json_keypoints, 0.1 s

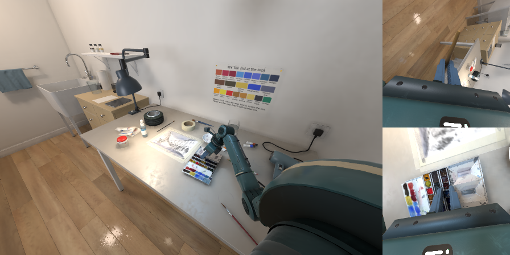R 514 -378 34, 34 33 -88, 44 -89 -16, 16. L 396 395 228, 71 -2 -70, 64 -39 66, 8. Base. Head -31 33. Camera 105 -46 567, 72 -43 -55, -52 -85 0
{"right": {"points": [472.9, -416.9, 139.5, 505.9, -361.8, 36.5, 521.5, -393.7, 30.8]}, "left": {"points": [310.5, 397.6, 312.7, 404.8, 389.2, 237.6, 386.6, 400.2, 218.8]}, "base": [0.0, 0.0, 0.000], "head": [-0.546, 0.579]}

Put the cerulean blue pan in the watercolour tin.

{"right": {"points": [472.9, -417.1, 135.9, 509.2, -368.8, 31.8, 517.9, -386.4, 28.5]}, "left": {"points": [310.5, 397.6, 312.7, 402.1, 390.8, 234.8, 389.3, 398.6, 221.6]}, "base": [0.1, 0.1, 0.000], "head": [-0.548, 0.579]}
